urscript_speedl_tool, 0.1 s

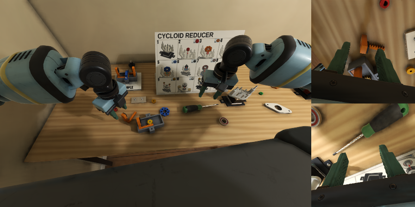R 245 376 307, 0 100 0, -98 0 20, 56. L -151 378 221, 0 100 0, 47 0 88, 46. Base. Camera 466, 0 82 57, 100 0 0

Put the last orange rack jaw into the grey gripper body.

speedl(in_tool([0.000, 0.000, 0.000, 0.00, 0.00, 0.00]), a=5) # right
rq_move(125) # right
speedl(in_tool([-0.019, 0.010, 0.031, 0.04, 0.08, 0.00]), a=5) # left
rq_move(149) # left
set_base([0.000, 0.000, 0.00])
